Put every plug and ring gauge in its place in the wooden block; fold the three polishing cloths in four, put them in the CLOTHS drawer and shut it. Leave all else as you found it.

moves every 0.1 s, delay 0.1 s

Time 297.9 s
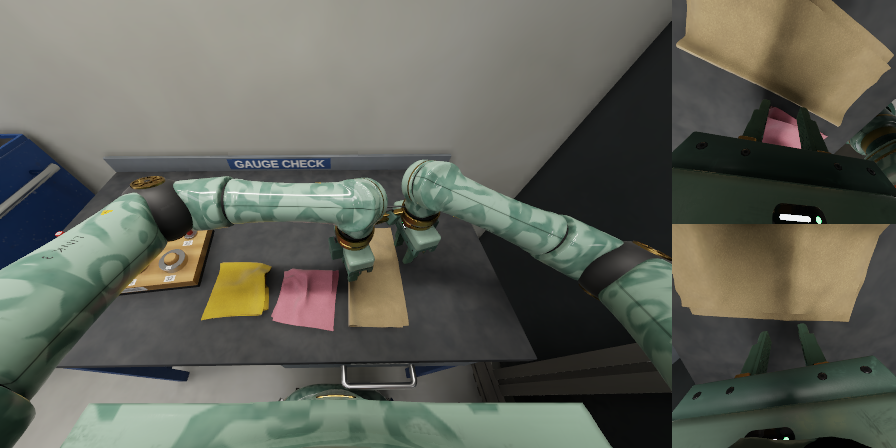C552 R542620318502600500480500598039e603575283 L508620309498600500520500402040e437563303 E500552

R499502489500514500500 L498502508500514501500
R498501491500511500500 L498502507500511501500
R499501493500507499500 L499501505500508500500
hold
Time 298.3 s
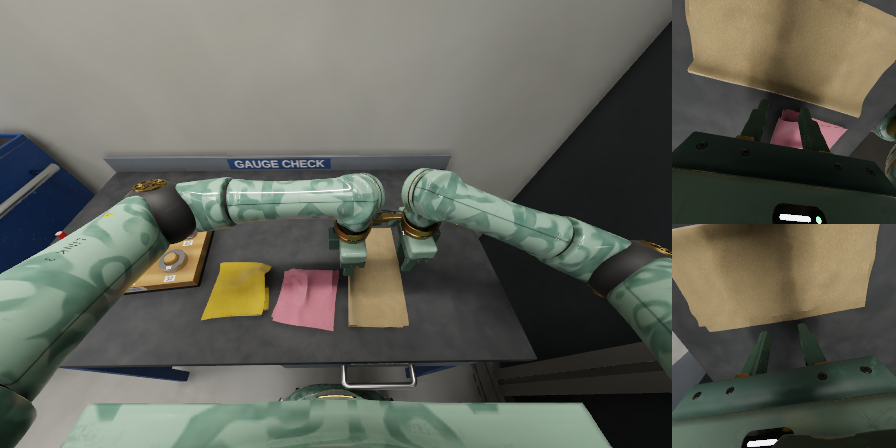C552 R541621314503600500499500600039e604574283 L507621313497600500501500400042e437564302 E500552

R500500499500501500500
hold
hold
R501504500 L502503500
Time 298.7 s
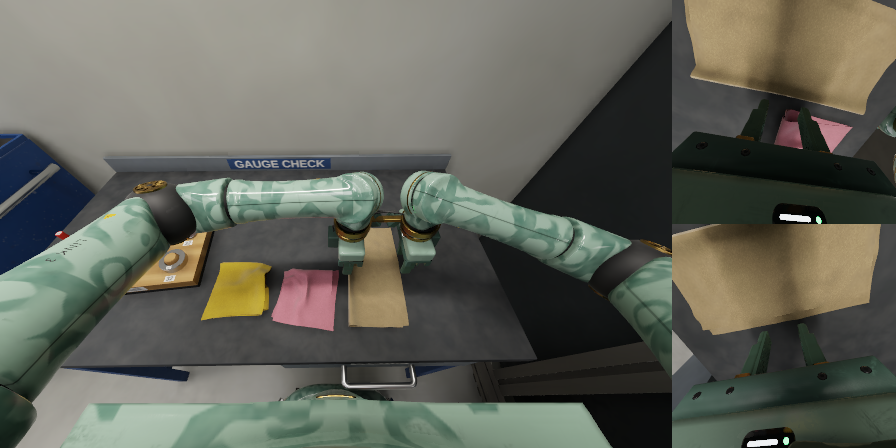C552 R541621313503600500501500600039e604574283 L507621313497600500500500400042e437564302 E500552

R502508500500500500503 L504508500500500499503
R502512500 L505512500500500498500
R501515500 L505515500500500497500
R500517500 L501516500
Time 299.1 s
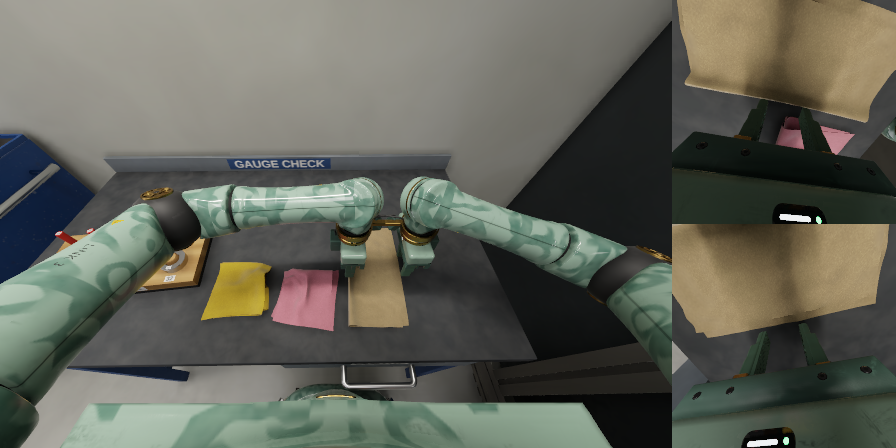C552 R542625313503600500501500600042e604576281 L508625313499600500500500400045e438567301 E500552

R500516500e497513493 L498516499
R500513499 L498513499
R500508499 L498509500
R500504500 L497507501501500500497
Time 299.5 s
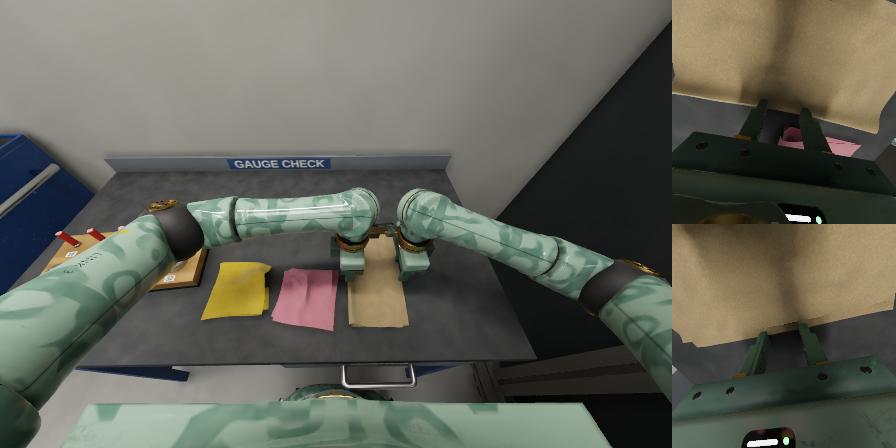C552 R542632313504600500501500600042e603581279 L508632313500600499499499400044e437572299 E500552

R499501500500500500497 L499502500501500500490
R499501500500500500509 L499502500500500500490
L499502500500500500509
hold
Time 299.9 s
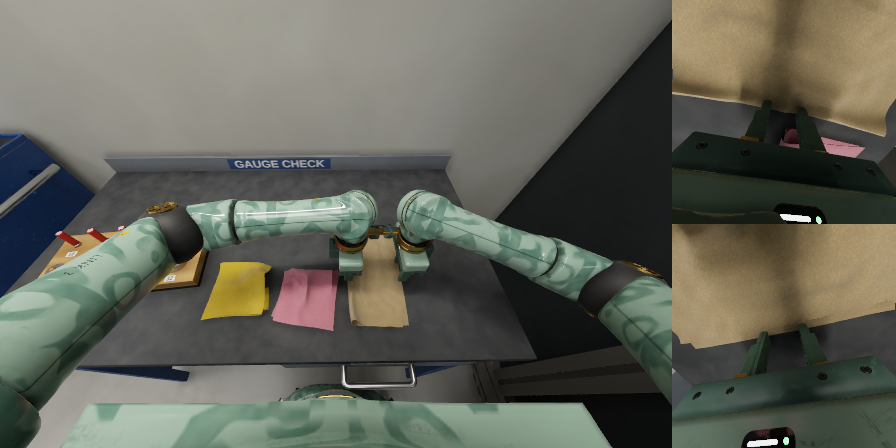C552 R542632313504600500500500600040e603581279 L508632314501600500499500400043e437572299 E500552

R500501500
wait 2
R500501500500500500492 L499501500500500501492
hold
R500501500500500500490
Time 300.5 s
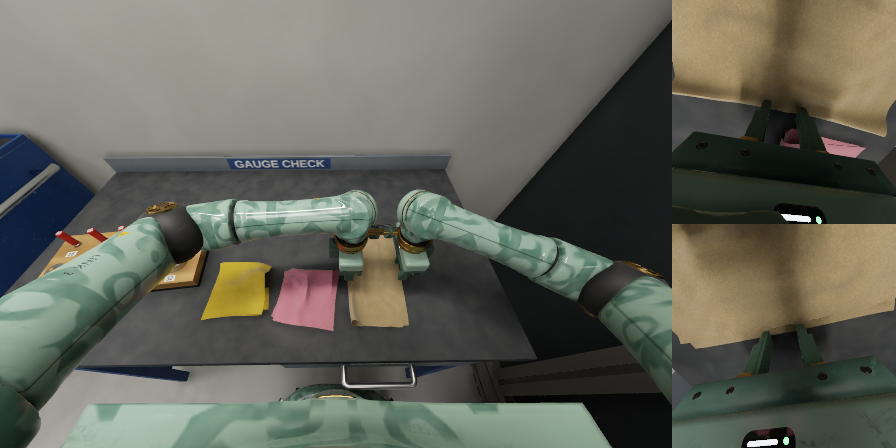C552 R542632313503600500500500600033e603581278 L508632314501600500500500400036e437572299 E500552

hold
L499501499500500500492
hold
hold
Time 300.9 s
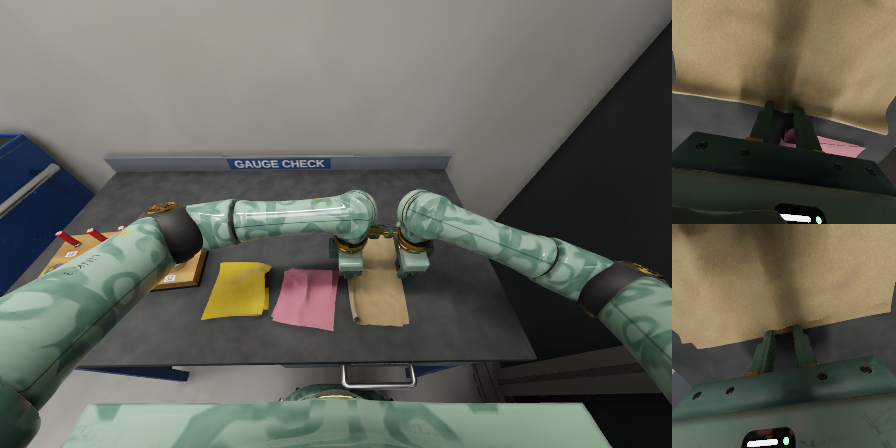C552 R542632313503600500500500600025e603581278 L508632314501600501500501400028e437572299 E500552

hold
R500501500500500500494 L499501500500500501492
hold
hold
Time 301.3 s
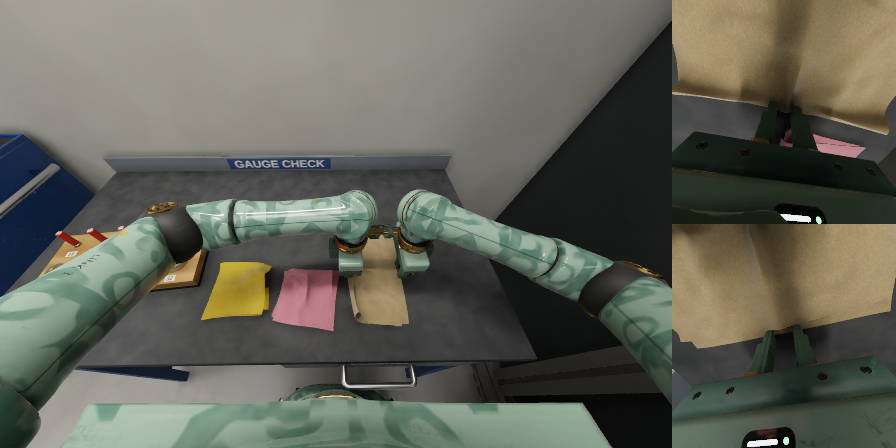C552 R542632313503600500500500600020e603581278 L508632314501600501500501400021e437572299 E500552

hold
R500501499500501500492 L500501499499500500492
Le501504498
hold
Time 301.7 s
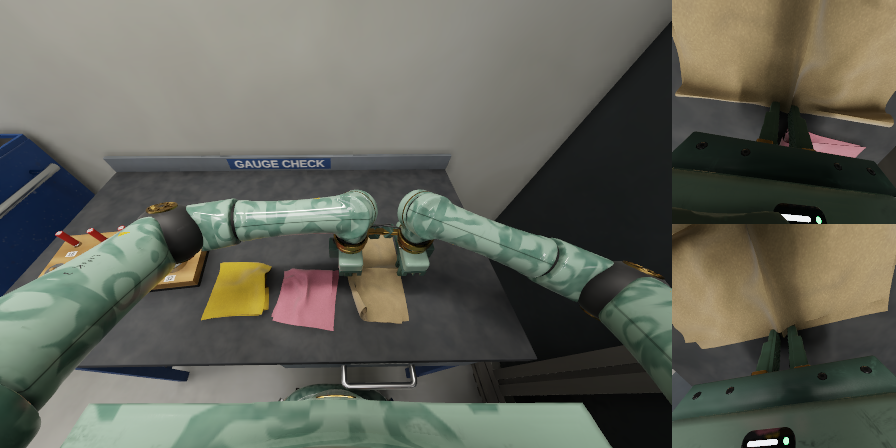C552 R542632313503600500501500600012e603581278 L508632314501600500500500400013e437573299 E500552

hold
hold
R500501500500500500496 L500501499500500500495
hold
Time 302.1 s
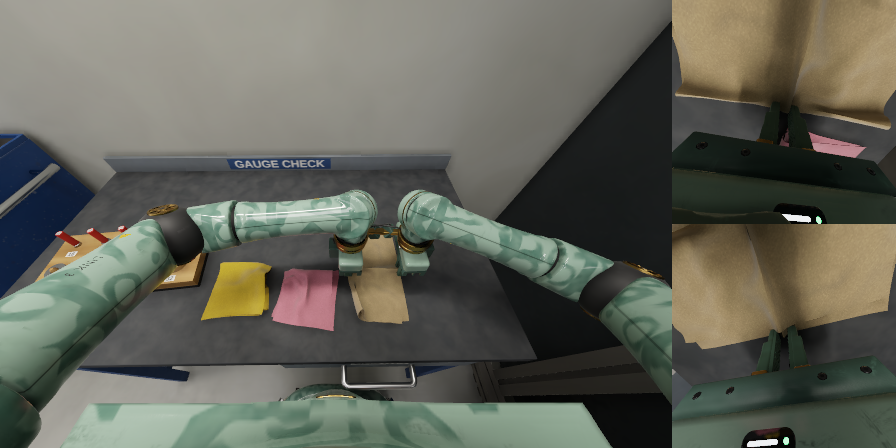C552 R542632313503600500501500600007e603581278 L508632314501600500500500400010e437573299 E500552

hold
hold
R500500500500500499495 L500501499500500501495
L500501499500500501495
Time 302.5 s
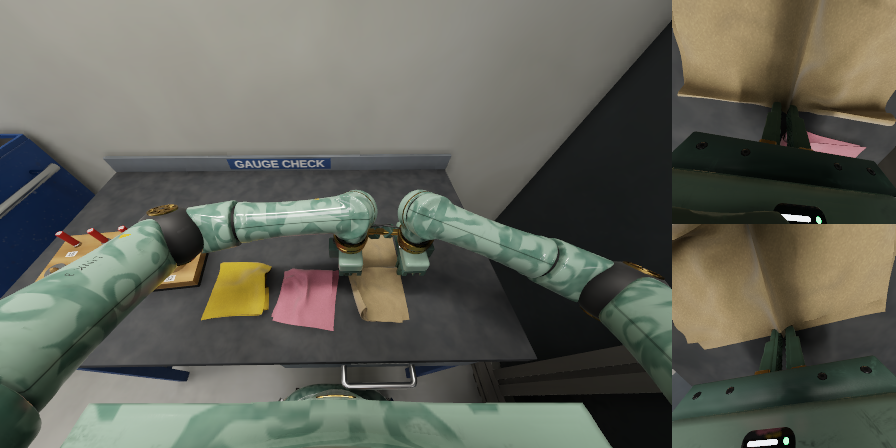C552 R542632313503600500501500600002e603581278 L508632314500600501499501400007e437573299 E500552

hold
hold
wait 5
R500497499 L500498499
R500494499 L500494499
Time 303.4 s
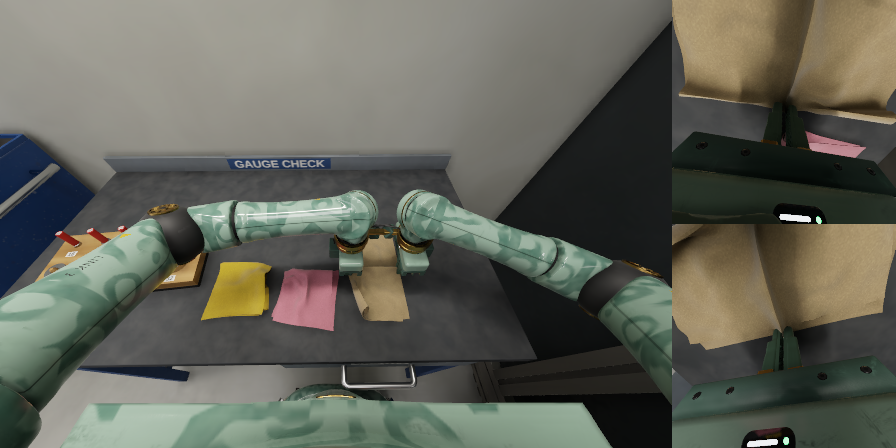C552 R542632313504600500501500600002e603581279 L508631314500600500499500400006e437573299 E500552

R500490500 L500490500
R500487500 L500488500
R500487500 L499487500
R501488500 L500487500
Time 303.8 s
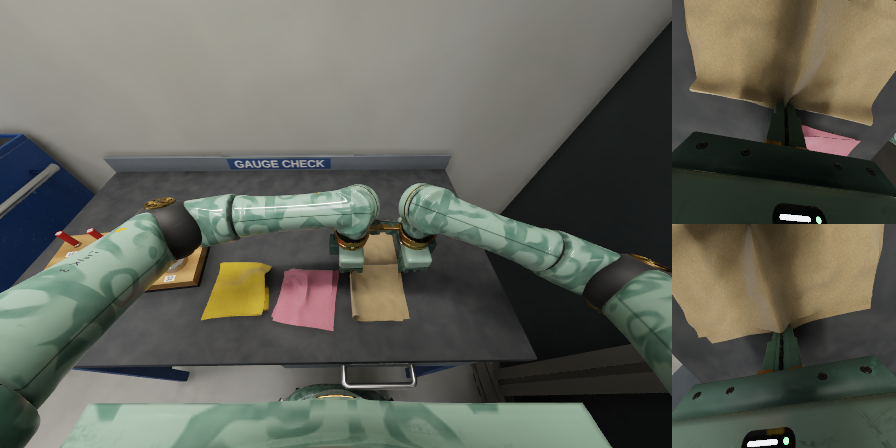C552 R542627313503600500501500600002e604578280 L508627314500600500499500400002e437570300 E500552

R501490500 L500490500
R500493500 L500493500
hold
hold
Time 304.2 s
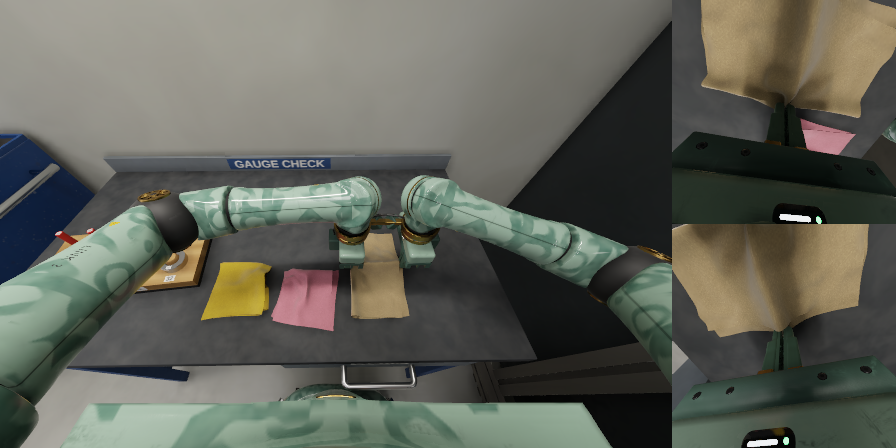C552 R542624314504600500501500600002e604576282 L508624314500600500500500400002e437568301 E500552

hold
R500493500 L500492500
R500485500 L500484500
R501478501 L500478501
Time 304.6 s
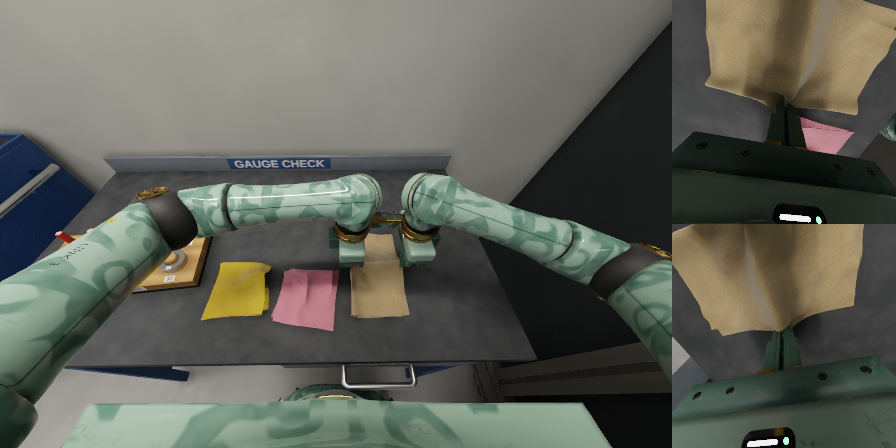C552 R542621314503600500501499600002e605574283 L508620314500600501499501400002e437565302 E500552

R502474502 L500475502
R501472504e501483508 L501472504
R501473504e500483508 L502472505
R503472506e501481508 L502472506
